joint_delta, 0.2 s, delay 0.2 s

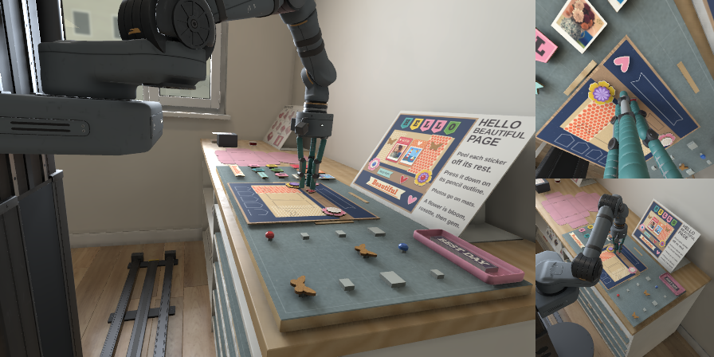R joints 35 -71 55 81 -14 52 -66, 544 171 44, 0 -1 -100, 100 -1 0, 20. Torso joints 751. Base. Camera 218 -562 251, 26 93 -25, 97 -25 7

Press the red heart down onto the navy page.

R499502513497504489502500 B500500500
